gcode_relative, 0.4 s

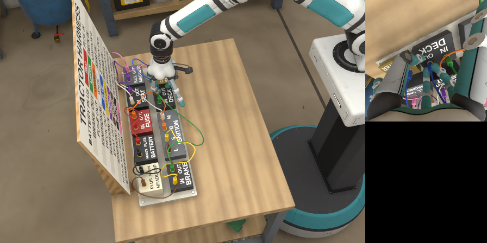R 697 -144 65, 8 2 -100, 98 17 8, 23, tips 0 -19 147, 113 -37 129, 11 17 148, -11 17 148, -113 -36 129. Base. Camera 731 747 1171, -6 -55 -84, -98 18 -5

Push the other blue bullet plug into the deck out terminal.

G91 G1 X-9.1 Y-1.9 Z-4.4 A0.0 B0.0 C0.0 S42.9
M100 (thumb) 0.0 -13.3 -1.0
M100 (middle) 12.5 15.4 0.9
M100 (ring) -11.9 15.5 0.7
